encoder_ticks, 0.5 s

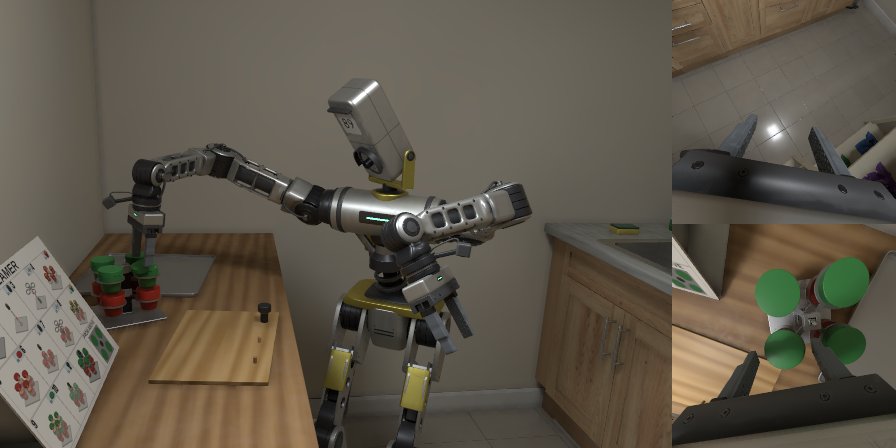R joints -30 116 27 81 -72 85 33, 438 -503 165, 7 -8 -99, -49 -87 4, 72. L joints 116 25 -119 68 -94 99 114, 572 299 179, 11 58 -81, 98 -19 0, 72. Torso joints 364. Base. Camera 1516 439 607, -90 -36 -24, -38 92 4
1711,3370,2360,2970,1228,3015,2427,72,3366,2328,691,2819,975,3171,3341,72,364,0,0,2048

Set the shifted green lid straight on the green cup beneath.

1702,3360,2351,2983,1220,2993,2433,72,3366,2328,691,2819,975,3171,3341,72,364,0,0,2048
